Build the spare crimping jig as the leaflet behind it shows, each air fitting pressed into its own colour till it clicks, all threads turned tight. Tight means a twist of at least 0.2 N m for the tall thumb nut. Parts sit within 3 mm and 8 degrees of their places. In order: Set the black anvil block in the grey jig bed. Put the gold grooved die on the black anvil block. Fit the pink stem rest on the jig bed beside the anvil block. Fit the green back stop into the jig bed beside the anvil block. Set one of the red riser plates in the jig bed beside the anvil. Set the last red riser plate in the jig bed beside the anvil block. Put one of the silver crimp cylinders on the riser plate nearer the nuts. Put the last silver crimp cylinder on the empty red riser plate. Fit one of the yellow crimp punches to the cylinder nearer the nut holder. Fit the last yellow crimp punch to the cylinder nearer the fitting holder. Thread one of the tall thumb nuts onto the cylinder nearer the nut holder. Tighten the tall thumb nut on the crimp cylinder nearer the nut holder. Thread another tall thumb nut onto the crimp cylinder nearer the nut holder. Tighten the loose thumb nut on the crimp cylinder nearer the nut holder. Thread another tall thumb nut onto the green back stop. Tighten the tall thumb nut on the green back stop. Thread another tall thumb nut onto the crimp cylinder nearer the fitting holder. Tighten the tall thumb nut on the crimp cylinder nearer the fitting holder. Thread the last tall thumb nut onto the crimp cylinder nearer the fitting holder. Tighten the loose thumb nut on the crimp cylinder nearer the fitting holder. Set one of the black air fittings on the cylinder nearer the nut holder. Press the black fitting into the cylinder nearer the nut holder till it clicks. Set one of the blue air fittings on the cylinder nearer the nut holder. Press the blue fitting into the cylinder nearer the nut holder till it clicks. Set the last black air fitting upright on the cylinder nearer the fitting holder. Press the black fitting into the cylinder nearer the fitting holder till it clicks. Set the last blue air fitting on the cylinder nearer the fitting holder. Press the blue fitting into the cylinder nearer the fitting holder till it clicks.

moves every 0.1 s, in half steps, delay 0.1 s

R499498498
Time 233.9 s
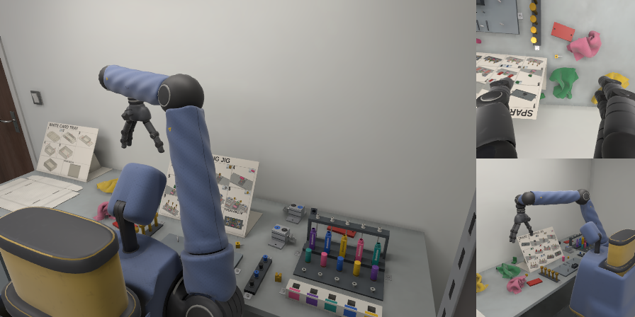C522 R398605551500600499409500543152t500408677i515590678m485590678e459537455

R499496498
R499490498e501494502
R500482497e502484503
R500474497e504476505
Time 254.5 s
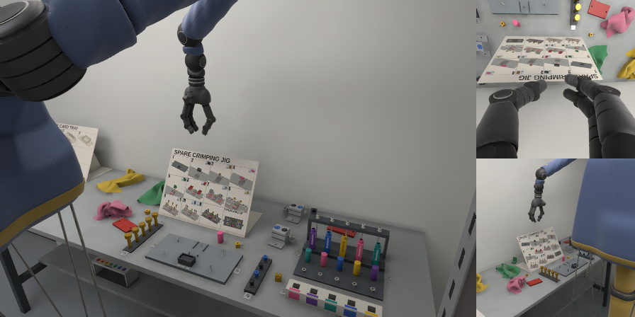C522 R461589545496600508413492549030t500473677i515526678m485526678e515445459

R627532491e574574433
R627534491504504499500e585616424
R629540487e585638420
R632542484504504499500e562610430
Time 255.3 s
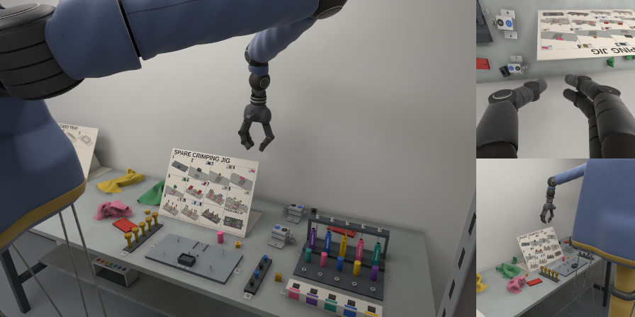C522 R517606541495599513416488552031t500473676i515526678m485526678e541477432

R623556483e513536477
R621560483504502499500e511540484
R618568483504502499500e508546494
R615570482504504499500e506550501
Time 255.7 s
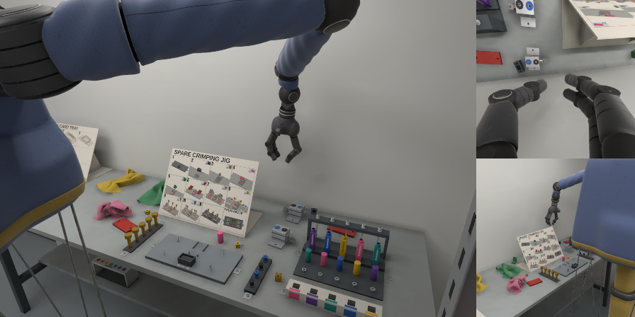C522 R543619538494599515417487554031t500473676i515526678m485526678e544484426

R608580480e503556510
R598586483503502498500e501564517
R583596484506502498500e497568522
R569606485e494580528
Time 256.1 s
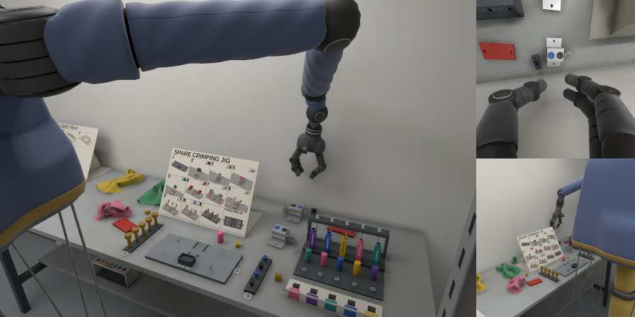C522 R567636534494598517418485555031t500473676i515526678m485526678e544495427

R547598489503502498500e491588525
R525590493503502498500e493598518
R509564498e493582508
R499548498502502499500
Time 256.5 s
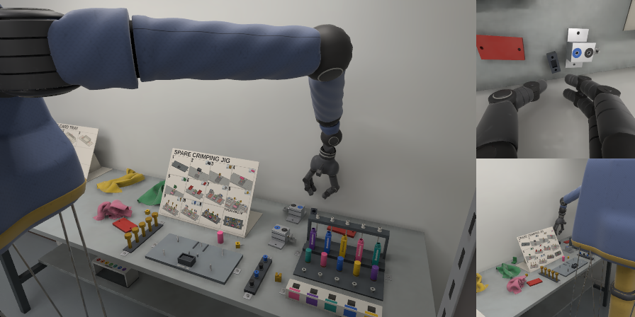C522 R579657532494598519418484555031t500473676i515526678m485526678e543511430

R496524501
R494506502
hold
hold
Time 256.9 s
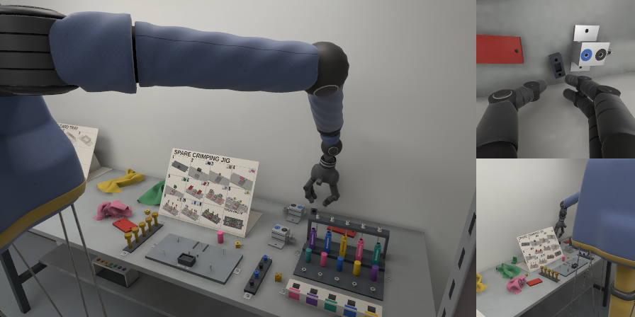C522 R579664532494598519419484556031t500473676i515526678m485526678e543517431

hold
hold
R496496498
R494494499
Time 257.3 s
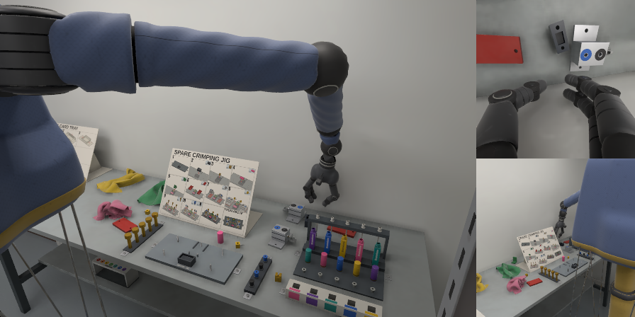C522 R579664532495598519419484556031t500473676i515526678m485526678e543517431

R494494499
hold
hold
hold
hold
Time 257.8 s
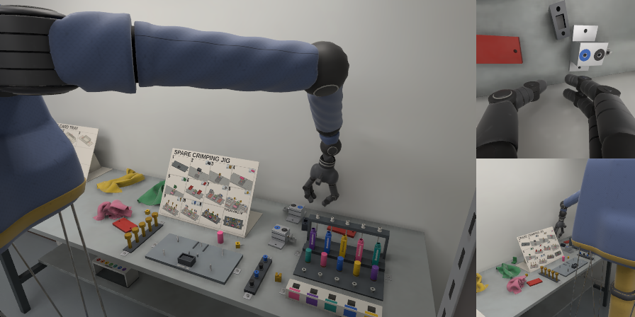C522 R579664532495598519419484556031t500473676i515526678m485526678e543517431

hold
R496474498t500498500i500502499m500502500
R492454493500496500500
R476444475499486498500i500502500
R455452451496476498500
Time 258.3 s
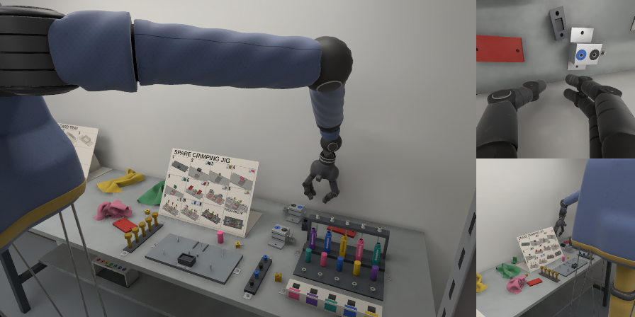C522 R578658531494598519417485554034t500471676i515527678m485527678e544514429

R437482428493468498500
R429516421493464498500e512510453
R440542435493468498500
R457552455494476499500
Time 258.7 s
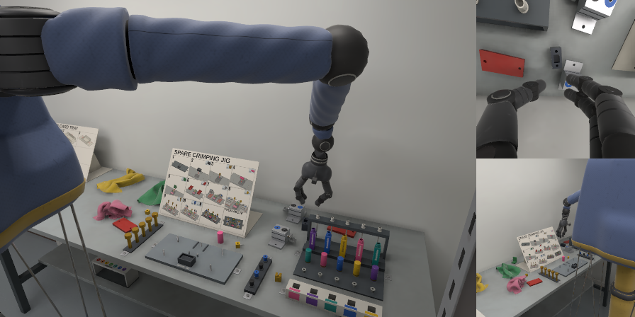C522 R565657516493599514407488534035t500471676i515528678m485528678e547509417

R476550478497484500500
R487540490497492500500
R495520496
hold
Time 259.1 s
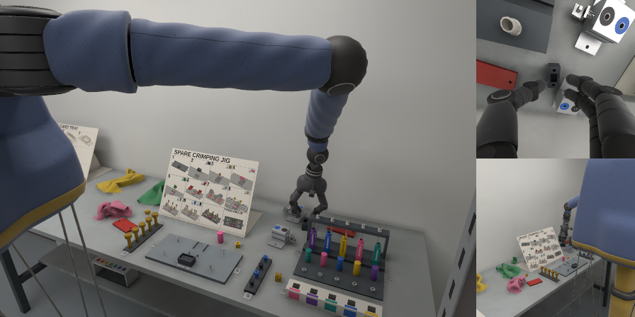C522 R561667512492599511404490525035t500471676i515528678m485528678e547514417

R499494498
hold
hold
hold
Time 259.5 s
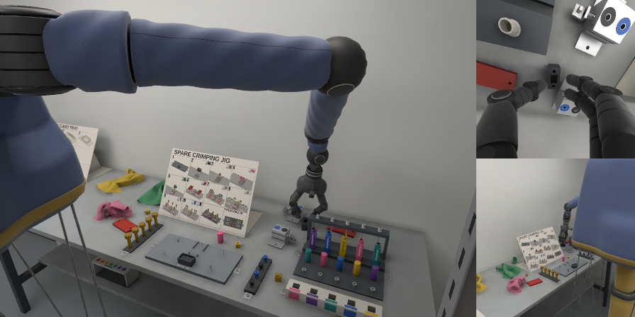C522 R561667512492599511404489526035t500471676i515528678m485528678e547515417

hold
hold
hold
R498508497
R498520497
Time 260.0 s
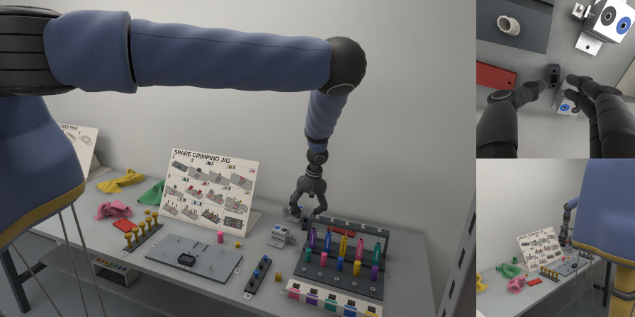C522 R561668512492599511404489526035t500471676i515528678m485528678e547515417

R498528497
R499528498
R498524497
R496516498
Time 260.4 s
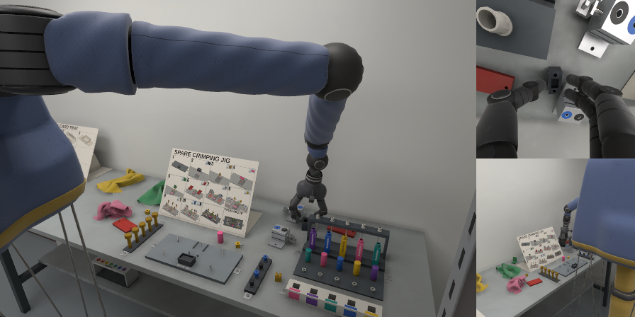C522 R562673512492599511404489526035t500471676i515528678m485528678e546518419

R496508498
hold
hold
hold
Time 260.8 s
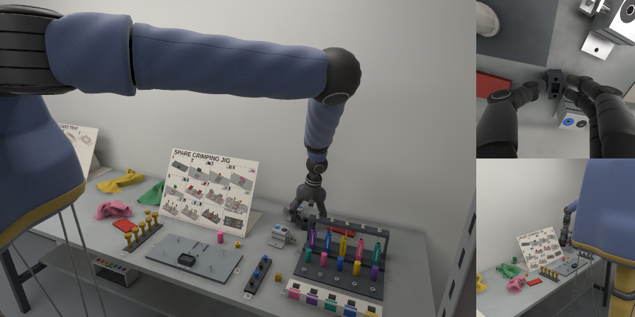C522 R561676512492599511404489526035t500471676i515528678m485528678e546520420

Rt500504500i500495500m500495500
hold
Rt500504500i500495500
Rt500504500i500495500m500495500
Rt500504500i500495500m500495500
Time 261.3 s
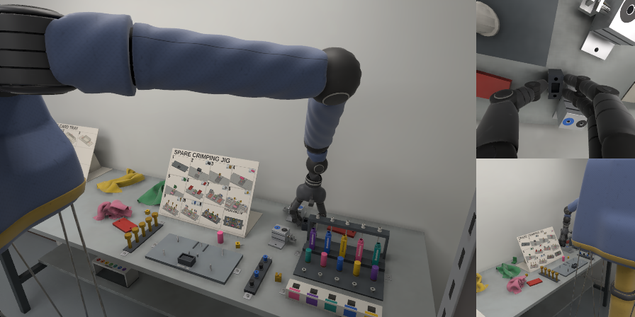C522 R561676512492599511404489526026t500475676i515524678m485523678e546520420

Rt500499500i500495500
Rt500501500i500499500m500499500
Rt500508497i500495498m500495498
Rt500516494i500490496m500490496
Rt500521492i500486494m500486494
Rm500486495
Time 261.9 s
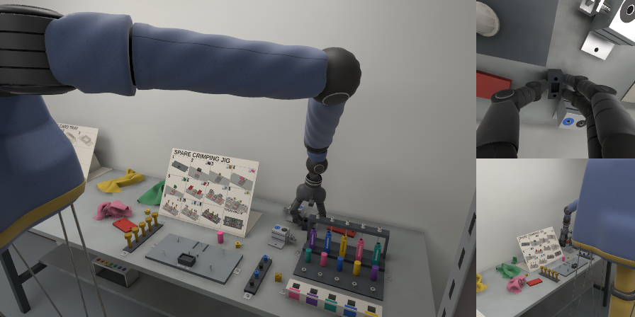C522 R561676512492599511404489526022t500476676i515520678m485520678e546520420

Ri500486495m500486495
hold
Rt500518493
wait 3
R499494498
hold
hold
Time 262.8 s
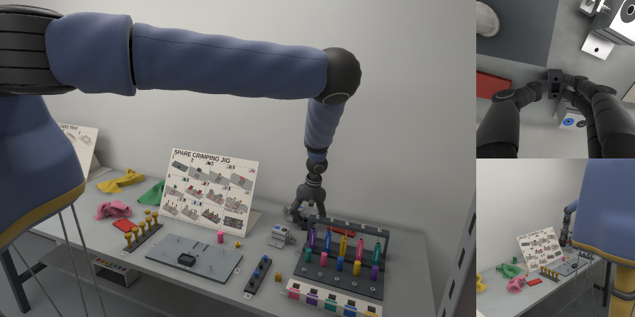C522 R562676512492599511404489526020t500477676i515520678m485520678e546520420

hold
R496494498500508500500
R495494496500520500500e499504498
R491494495500528500500
R491492495500532500500
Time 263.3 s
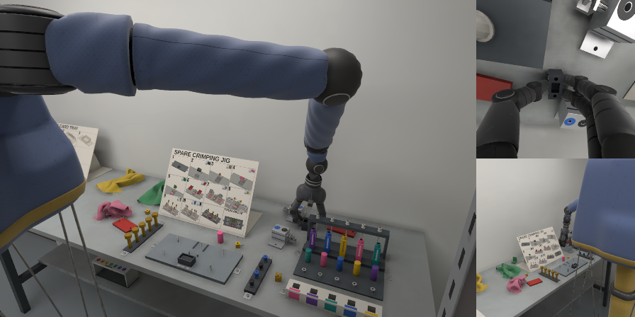C522 R561676511493599511406489532020t500477676i515520678m485520678e546520419

R490494493500534500500
R491494495500534500500
R491496495500526500500
R492496496500516500500
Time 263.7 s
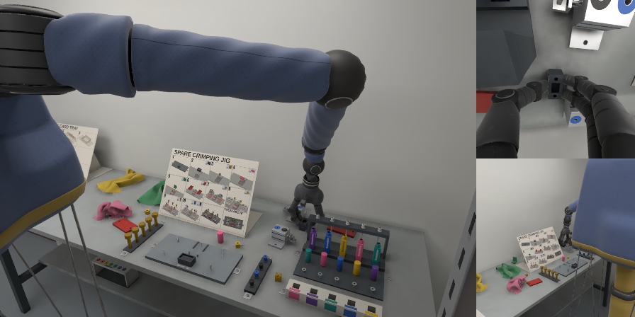C522 R560676510496599512416490553020t500477676i515520678m485520678e547521415

R495494496500508500500
R497494500500506500500
hold
hold
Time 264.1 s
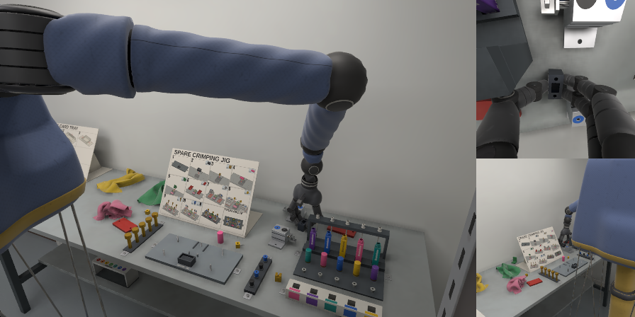C522 R559676510497599513421490561020t500477676i515520678m485520678e547522414

hold
Rt500509497i500493498m500493498
Rt500501500i500499500m500499500
Rt500499500i500501500m500501500
Rt500497500i500503500m500503500
